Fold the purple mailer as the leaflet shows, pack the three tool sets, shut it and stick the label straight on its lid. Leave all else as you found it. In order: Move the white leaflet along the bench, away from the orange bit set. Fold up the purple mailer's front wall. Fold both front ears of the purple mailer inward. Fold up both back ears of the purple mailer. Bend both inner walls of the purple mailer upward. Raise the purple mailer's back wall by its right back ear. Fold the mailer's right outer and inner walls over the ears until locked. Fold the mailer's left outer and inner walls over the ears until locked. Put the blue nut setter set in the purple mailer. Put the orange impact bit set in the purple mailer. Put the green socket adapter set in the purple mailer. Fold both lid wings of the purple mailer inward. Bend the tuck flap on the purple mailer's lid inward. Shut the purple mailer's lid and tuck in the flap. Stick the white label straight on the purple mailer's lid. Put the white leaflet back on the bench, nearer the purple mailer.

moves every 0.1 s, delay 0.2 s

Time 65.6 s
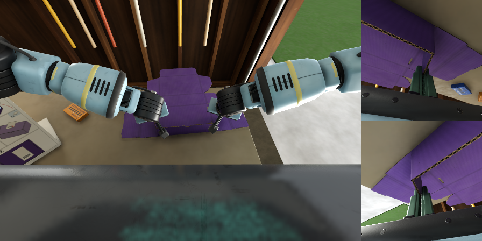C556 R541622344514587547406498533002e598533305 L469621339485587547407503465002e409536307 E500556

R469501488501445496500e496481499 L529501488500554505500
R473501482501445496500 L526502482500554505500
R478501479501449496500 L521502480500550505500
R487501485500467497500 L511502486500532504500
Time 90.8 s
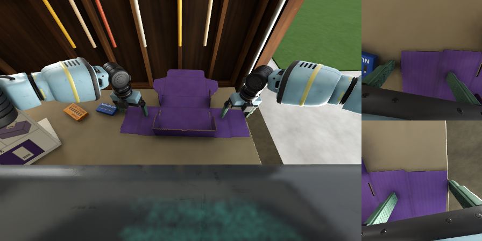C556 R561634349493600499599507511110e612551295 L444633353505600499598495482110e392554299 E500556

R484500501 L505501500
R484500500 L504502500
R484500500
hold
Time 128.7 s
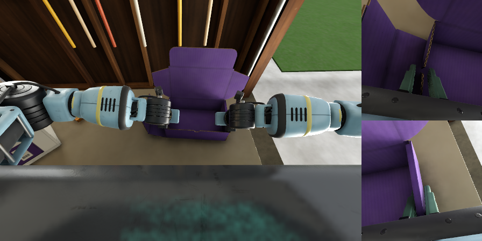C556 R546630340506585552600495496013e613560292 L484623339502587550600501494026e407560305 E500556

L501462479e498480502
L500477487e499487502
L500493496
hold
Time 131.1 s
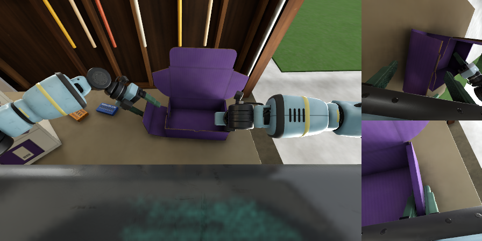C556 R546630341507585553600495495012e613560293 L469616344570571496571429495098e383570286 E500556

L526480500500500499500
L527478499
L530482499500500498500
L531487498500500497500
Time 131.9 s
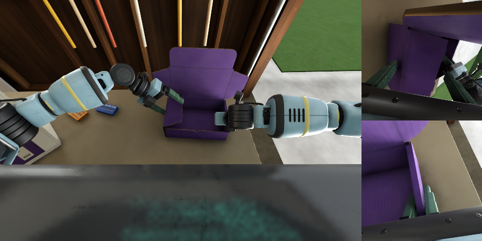C556 R546630341507585553600495495012e613560293 L491608342572569496569428495098e393570295 E500556

L500501501500500499462
L499502501
L497504501500500501500
L497507500500501504500e501494503
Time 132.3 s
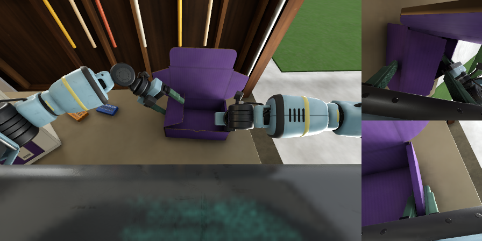C556 R546630341507585553600495495012e613560293 L491608342573568496568427495093e393570294 E500556

R499508500502501499497 L498510500500501509500
R499508500502501499496 L500511500501500518500
L501511500503499525500
R500508500 L502517502512495528500
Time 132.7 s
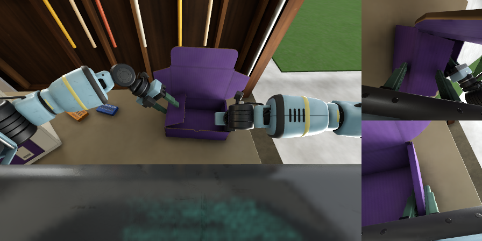C556 R546630341507585553600495495012e613561293 L489611342567574496573432495061e393568296 E500556

L502524504522491528500
L503525505526492526500
L503521506524495522500
L501514505515497514500
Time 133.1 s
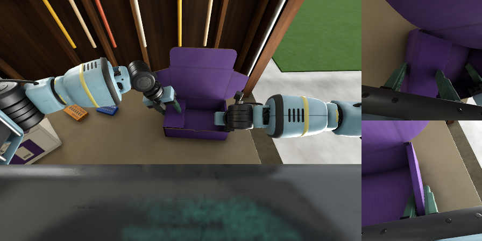C556 R546630341507585553600495494011e613561293 L490619343534593514594467493060e402560303 E500556

hold
L499501502501500501500
hold
L499502501501500501466
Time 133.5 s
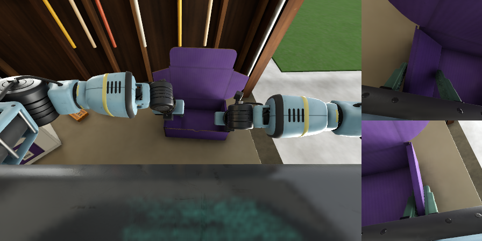C556 R546630341507585553600495494011e613561293 L491624344512592536599489494061e410560306 E500556

L495504501506500505500
L492507502511500510500e508498503
L490508503513500512500e511498504
L491507504512500511500
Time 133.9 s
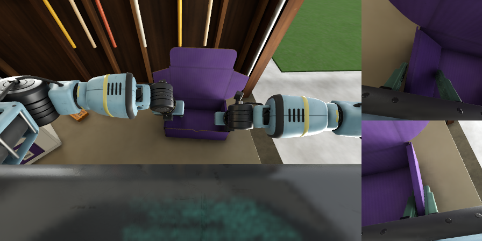C556 R546630341507585553600495494011e613561293 L490625345510591540599493493061e411560306 E500556

L494504503508500507500
hold
L498501501
L498501501500499502492
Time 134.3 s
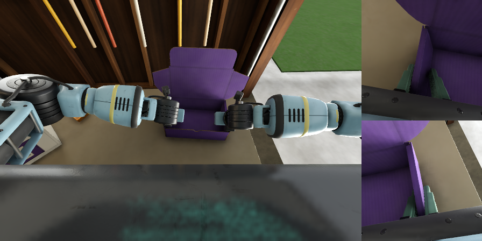C556 R546630341507585553600495494011e613561293 L487627345497584554599508493032e414560307 E500556

hold
hold
L494499502500500501490
L490496502500500501490
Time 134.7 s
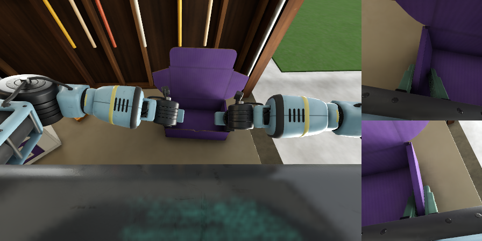C556 R546630341507585553600495494011e613561293 L486627345498584555599507493030e414560307 E500556

L490497502500499502490
L493499502500499503490
L496500502500499503490
L496501502500499503491
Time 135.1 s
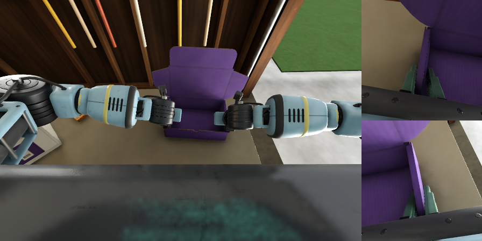C556 R545630341506585553600496495011e613561293 L485626345500584555600505492020e411559306 E500556

hold
L498501502
hold
hold
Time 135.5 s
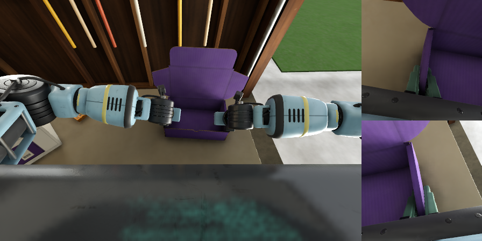C556 R546630341506585553600496495011e613561293 L484626345500584554600505492011e410559306 E500556

L499507501
L499513501
L499511501500500502490
hold
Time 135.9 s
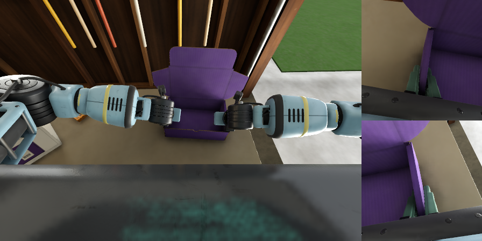C556 R546630341507585553600495494011e613561293 L484627346499584555600506493012e411560306 E500556

hold
L499508501499499504495
hold
hold
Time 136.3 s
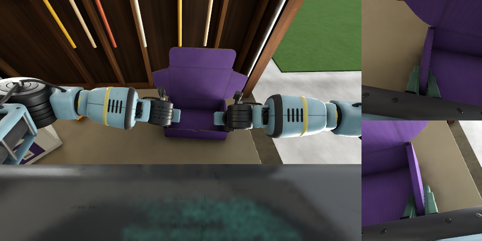C556 R546630341507585553600495494011e613561294 L484628346501583555600504492010e410561306 E500556

L499511501499499504510
L499514501
L500512501
L500514502
L500516502e505505501
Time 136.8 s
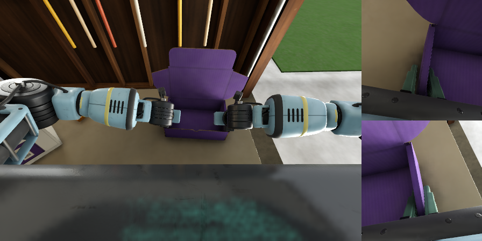C556 R546630341507585553600495494011e613561294 L484629346499584554600505493020e411561306 E500556

L500518502502500501491
L500520502
L499522503
L499522503
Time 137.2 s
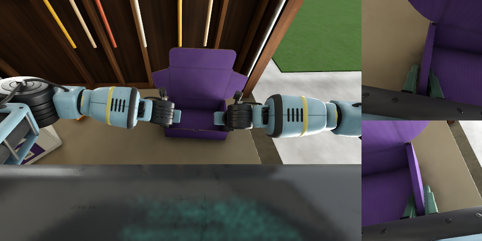C556 R546630341507585553600495494011e613561294 L484629346499585553600506493018e411561307 E500556

L499522503
hold
hold
R503498499501500498525e501496501 L499512503504499503540
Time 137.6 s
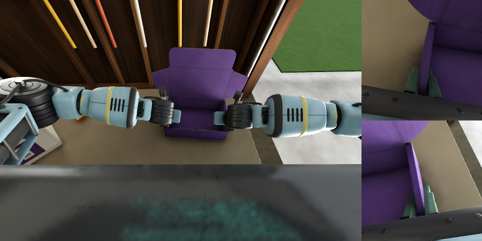C556 R546630342507585553600495494011e613561294 L484630346500586552600505492013e411561307 E500556

R503487498e502490501 L499501502504498503540
R501472496e505485499 L499487500505498502540
R499459493e507481498 L500471497506499500540
R502455486e510477495 L499458491504500500536
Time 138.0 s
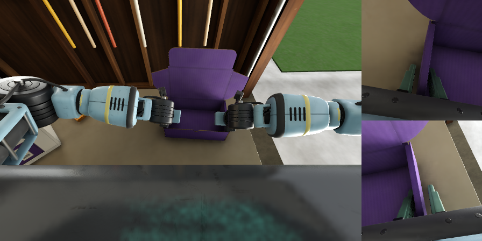C556 R546629340508585552600494494026e613559294 L484629344499586550599506492027e411560306 E500556

R508455482499500500500e515476490 L494455488501498500500
R521463479489501502500e524474480 L481461492498491498500
R534474476478501504500e531476470 L466474495494484495500
R541479475474501506500 L454487500492480493500
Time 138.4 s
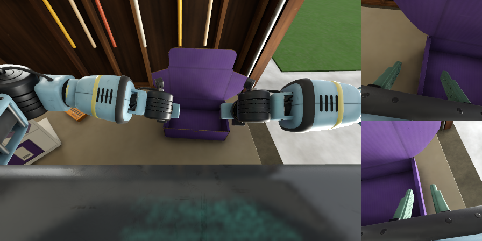C556 R547611336508584554600494494036e618550291 L483616342498584554600507493084e408552306 E500556

R543483474474501506500 L449498503492478493500
R545484474474501506500 L447503504491476493500e464500480
R542484476476501505500 L448503505491477493500e467498479
R526490485485500504500 L449502507492477493500e470499479
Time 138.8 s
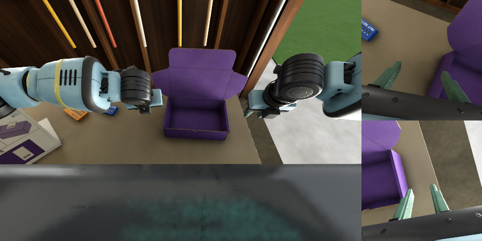C556 R564599325504597523600498494036e631542277 L464606341492589545598499521084e394549300 E500556

R509497495494500502500 L449503509492476493500e474500479
L449504513490474492500e480501483
L452503517490472491500e486500487
L454505519489471491500
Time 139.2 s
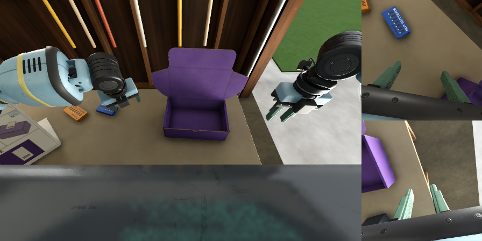C556 R576594318499600501600501493036e636540268 L445606343489594532587494549084e381548291 E500556

L456503521490471491500
L456503522490471492500
L459503521490473492500
L475502513494483495500
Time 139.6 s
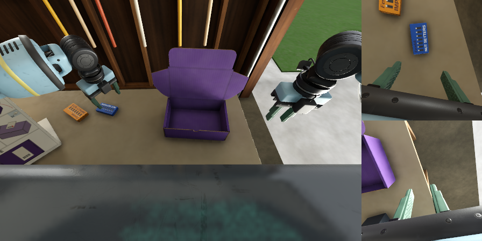C556 R576594318499600500600501493036e636540269 L423607352494599510554495584084e376549287 E500556

L491501504
hold
hold
L500502500500500500500
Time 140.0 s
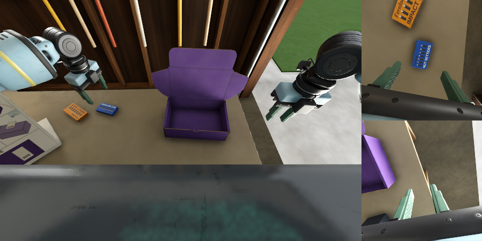C556 R576594318499600500600501493036e636540268 L411607357501600500530500595084e378549288 E500556

hold
R500502500 L500501500
R501502500
R501502500
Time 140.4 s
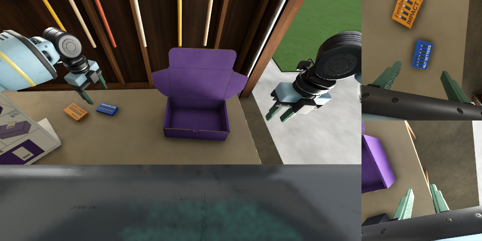C556 R576594318499600500600501493036e636540269 L411608357500600500530500595084e378550288 E500556

hold
hold
hold
L502523500
L504544500500499500500e506515503
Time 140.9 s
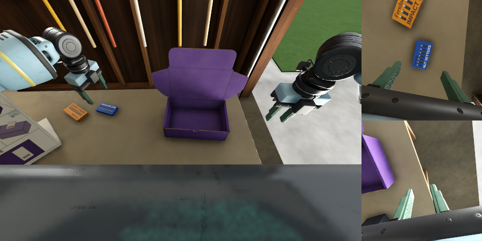C556 R576595318499600500600501493036e636540268 L411607357500600500530500595084e378550288 E500556

L504549499
L502537500
L501533499
L500528500
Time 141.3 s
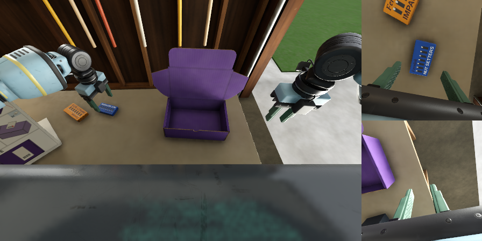C556 R576595318499600500600501493036e636540268 L413621357500600500529500596084e380555289 E500556

L500517500
hold
hold
hold
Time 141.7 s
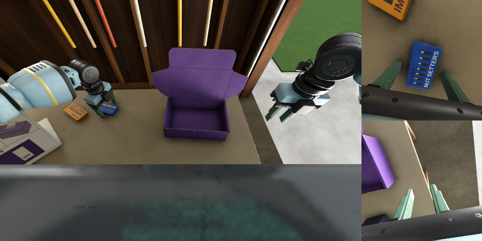C556 R576595318499600500600501493036e636540269 L413633357500600500529500596084e382560289 E500556

hold
hold
hold
L500499499
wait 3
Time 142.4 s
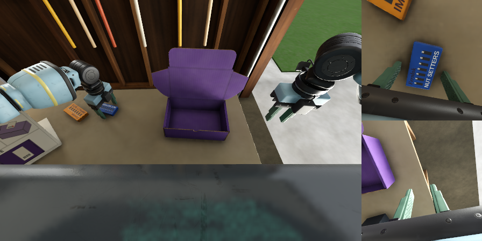C556 R576595318499600500600501493036e636540269 L413633357500600500529500596084e381560289 E500556

L500500500500500500492
hold
L500500500500500500492
L500501500500500500492
L500501500500500500492
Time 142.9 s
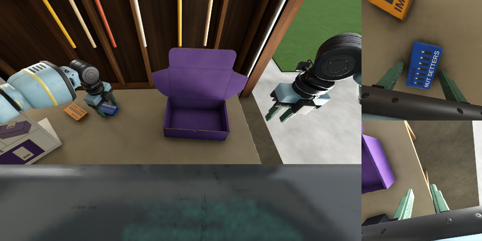C556 R576595318499600500600501493036e636540269 L413633357500600500529500596076e381560289 E500556

L500500500500500500492
L500500500500500500492
L500500500500500500492
L500500500500500500492
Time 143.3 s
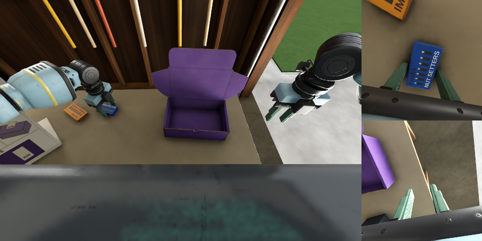C556 R576595318499600500600501493036e636540269 L413633357500600500529500596057e381560289 E500556

L500500500500500500492
hold
hold
L500500500500500500492
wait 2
L500478500
L500456500
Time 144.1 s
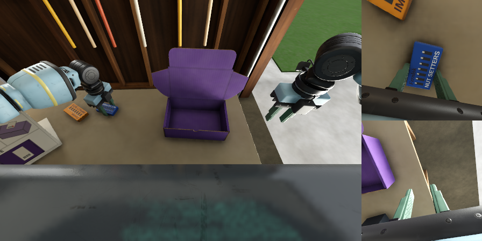C556 R576595318499600500600501493036e636540269 L413633357500600500529500596050e381560289 E500556

L501445500e493474500
L505449497499501500500
L516457491499510500500
L529468484500520500500
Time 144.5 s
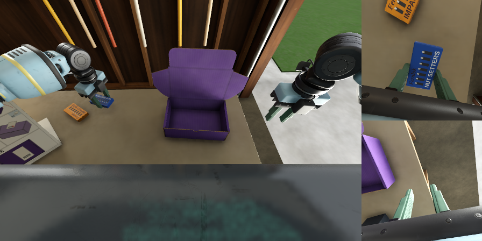C556 R576595318499600500600501493036e636540269 L413615357500600500529500596050e379554288 E500556

L538484478500527500500
L544494475499531500500
L548500475499532500500e510499510
L549500479500530500500
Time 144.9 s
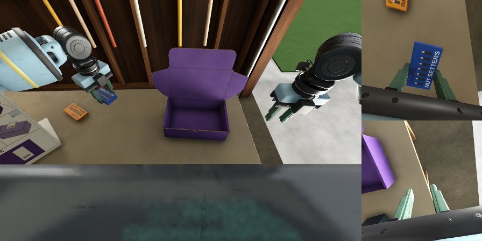C556 R576595318499600500600501493036e636540269 L426604349500600500557500582050e378548288 E500556

L551501484500524500500
L551501489500517500500
L553502493500513500500
L553502496500511500500e536501522
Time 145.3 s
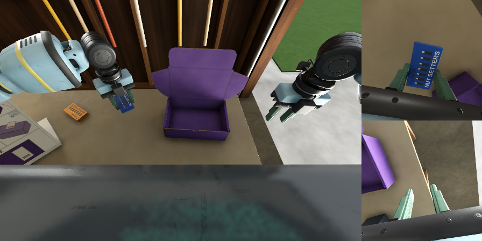C556 R576595318499600500600501493036e636540269 L447604341500600500584500554050e384548294 E500556

L553503498500511500500e539500521
L553502498500511500500e541500519
L553502497500511499500e543502517
L553502497500511499500e544502515
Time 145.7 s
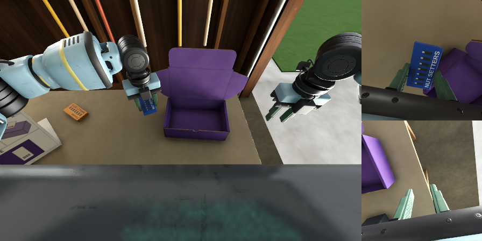C556 R576595318499600500600501493036e636540269 L469605339499600500592501538050e399550303 E500556

L553502498500511500500e546502512
L553502498500511500500e548501510
L553501498501511500500e549500506
L552503497501512500500e550501503
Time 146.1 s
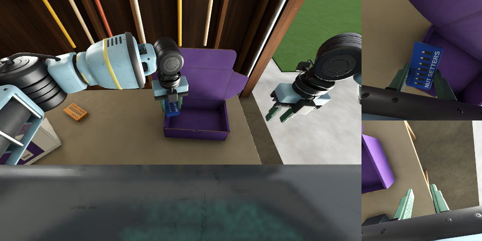C556 R576595318499600500600501493036e636540268 L492606338500600499597501522050e418550310 E500556

L552501498501511500500e550500500
L552503498500511500500e552500497
L553502498500511500500e554499493
L549500497501511500500e551499489
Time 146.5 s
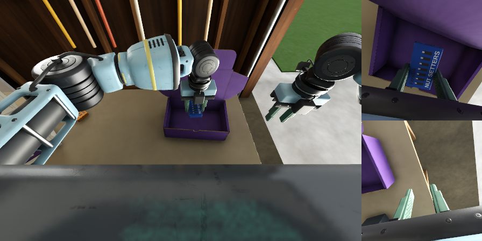C556 R576595318499600500600501493036e636540269 L512607338499600500600501508050e440551311 E500556

L531500498501507500500e532499492
Le510499497
hold
L498499500500500499500
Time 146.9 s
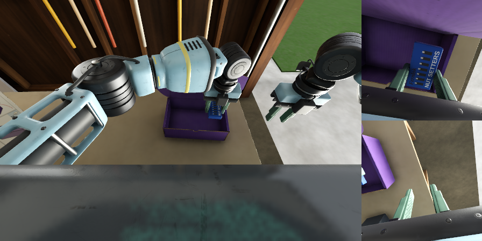C556 R576595318499600500600501493036e635540269 L531608336499600500600501493050e460550308 E500556

hold
L501500500
hold
hold
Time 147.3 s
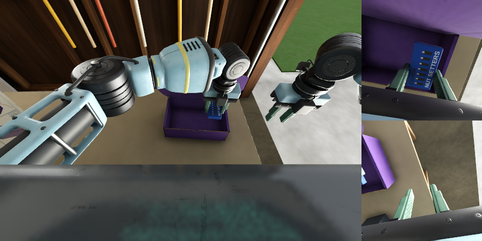C556 R576595318499600500600501493036e636540269 L531608336500600500600500493050e459550308 E500556

L499520501
L499540501
L499548500
L500541500
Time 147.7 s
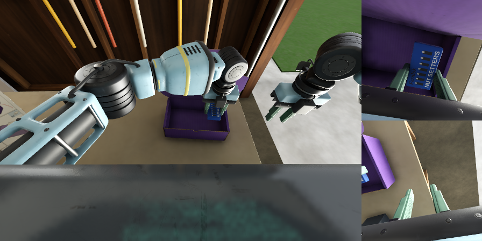C556 R576595318499600500600501493036e636540269 L531614337500600500600500493050e460552308 E500556

L500532500
L500521500
L500510500
hold
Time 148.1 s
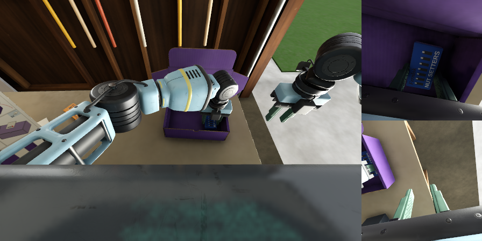C556 R576595318499600500600501493036e636540269 L531630337500600500600500494050e462562305 E500556

hold
L500500500500500500510
L500500500500500500508
hold
hold
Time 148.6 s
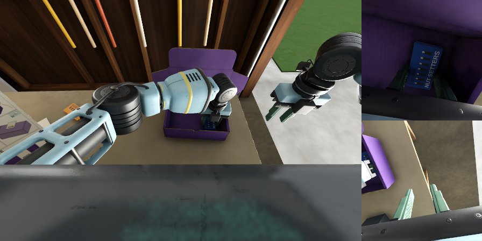C556 R576595318499600500600501493036e636540269 L531632337500600500600500494055e462564304 E500556

hold
hold
L500477500e497484505
L499454500e492473509
L493445501500499500500e486470511
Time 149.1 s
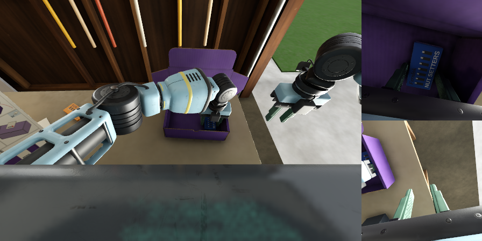C556 R576595318499600500600501493036e636540269 L531631337500600499600500494058e462564304 E500556

L488453500
L491470502
hold
hold
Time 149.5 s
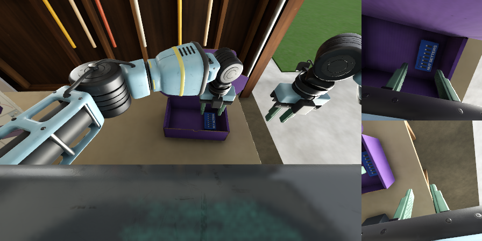C556 R576595318499600500600501493036e636540269 L528610337500600500600500494058e457552309 E500556

hold
L478496502500494500533
L456492504500489500500
L445493506500488500500e445496508
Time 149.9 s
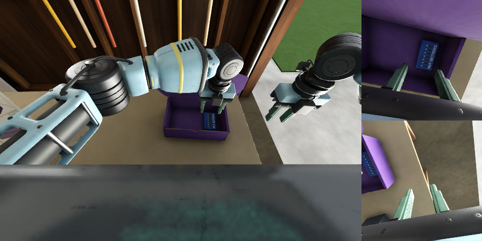C556 R576595318499600500600501493036e635540269 L527609337500600500600500495058e456551309 E500556

L444498505500489500500e446497504
L445500505499489500500e448500499
L445500505499489500500e450500495
L445501505500489500500e451500493
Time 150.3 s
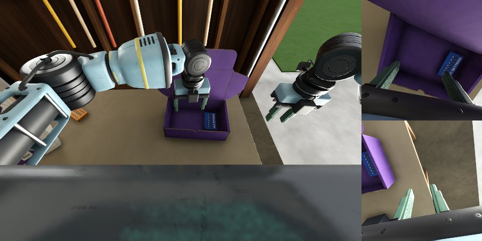C556 R576595318499600500600501493036e636540268 L504607339500600500599500512091e435550311 E500556

L445501505500490500500
L445500506499489500500
L445499506499489500500
L445501505500489501500
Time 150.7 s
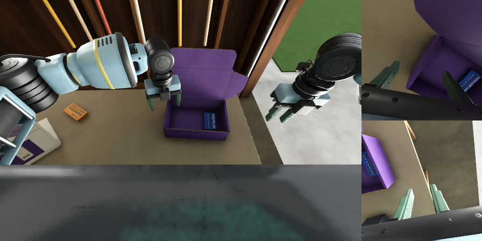C556 R576595318499600500600501493036e636540268 L480607341500600500596500528091e413550308 E500556

L444501505500489501500e461496481
L446500505500490500500e464495480
L445500506500490500500e466497479
L445501505499489500500e469499479
